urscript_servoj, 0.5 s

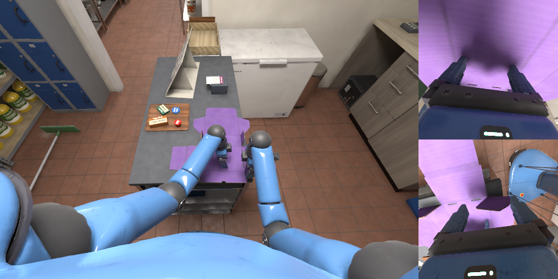R joints -11 7 102 0 -109 -84, 464 -141 77, 0 1 -100, -100 -8 0, 94. L joints -23 23 68 12 -84 -64, 531 -32 18, 1 -24 -97, 100 6 0, 94. Torso joints 804. Base. Camera 94 8 837, 55 6 -83, 10 -99 0
servoj([-0.1854, 0.1235, 1.7718, 0.0067, -1.8944, -1.4670]) # right
rq_move(0) # right
servoj([-0.4077, 0.3966, 1.1809, 0.2150, -1.4736, -1.1134]) # left
rq_move(0) # left
set_torso([0.804])
set_base([0.000, 0.000, 0.0000])

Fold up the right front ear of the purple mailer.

servoj([-0.1816, 0.1630, 1.7393, 0.0068, -1.8945, -1.4709]) # right
rq_move(1) # right
servoj([-0.4061, 0.4029, 1.1209, 0.2208, -1.4302, -1.1280]) # left
set_torso([0.802])
set_base([0.000, 0.000, 0.0003])
